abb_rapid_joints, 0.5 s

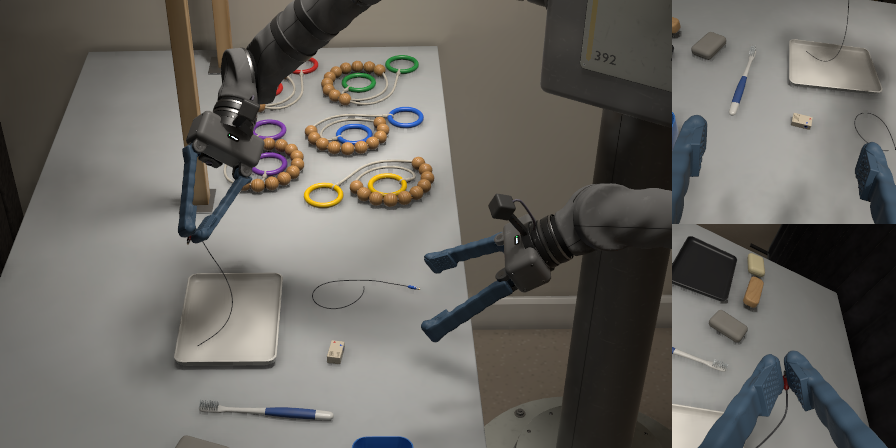R joints 121 -6 139 102 109 78 165, 692 -390 226, 85 22 -47, 50 -62 60, 3. L joints 85 32 -100 107 -132 31 24, 571 -83 159, 39 -73 -56, -88 -47 0, 124. Camera 1578 447 1146, -66 -45 -61, -55 84 -3
T_ROB_R: MoveAbsJ [121.3,-5.9,138.8,102.4,109.2,78.2,165.1], vmax, fine, tool0;
T_ROB_R: g_MoveTo 2.7;
T_ROB_L: MoveAbsJ [85.0,31.9,-99.6,107.0,-132.5,31.3,24.1], vmax, fine, tool0;
T_ROB_L: g_MoveTo 124.0;

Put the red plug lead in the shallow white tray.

T_ROB_R: MoveAbsJ [107.9,-2.3,140.5,103.2,111.7,92.3,164.1], vmax, fine, tool0;
T_ROB_R: g_MoveTo 0.0;
